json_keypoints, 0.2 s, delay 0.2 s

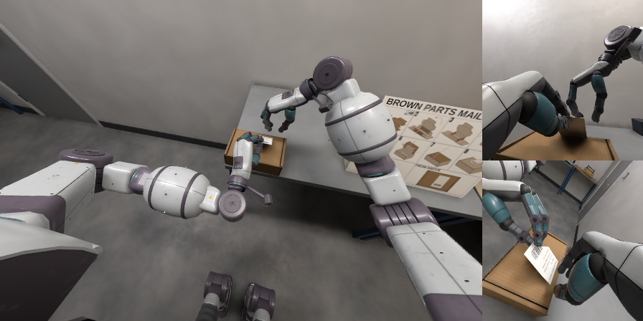R 678 -11 916, 2 -1 -100, 6 100 -1, 24, tips 21 36 153, 30 80 154, 6 80 154. L 582 40 918, 85 -29 -43, -52 -43 -74, 0, tips 21 -51 153, 30 -65 154, 6 -63 154. Base. Camera 203 16 1380, 53 13 -84, 23 -97 0
{"right": {"points": [676.1, -9.8, 1035.5, 676.7, -33.0, 915.8, 679.5, 10.6, 915.3], "thumb": [21.4, 36.1, 153.3], "index": [29.9, 80.2, 154.3], "middle": [5.8, 80.2, 154.1]}, "left": {"points": [479.6, 74.6, 970.0, 576.9, 36.0, 910.5, 587.3, 44.6, 925.3], "thumb": [21.2, -51.0, 152.6], "index": [30.0, -65.2, 154.2], "middle": [5.7, -62.9, 153.5]}, "base": [0.0, 0.0, 0.000]}

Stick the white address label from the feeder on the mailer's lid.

{"right": {"points": [662.1, 27.5, 1007.0, 663.2, 5.2, 887.1, 665.9, 49.4, 887.0], "thumb": [21.5, 35.2, 152.8], "index": [29.9, 80.3, 154.4]}, "left": {"points": [468.2, 75.4, 947.1, 565.3, 36.7, 887.4, 575.8, 45.3, 902.1], "thumb": [22.2, -56.4, 150.7], "index": [29.7, -60.4, 152.3], "middle": [5.9, -61.1, 152.9]}, "base": [0.1, 0.0, 0.000]}
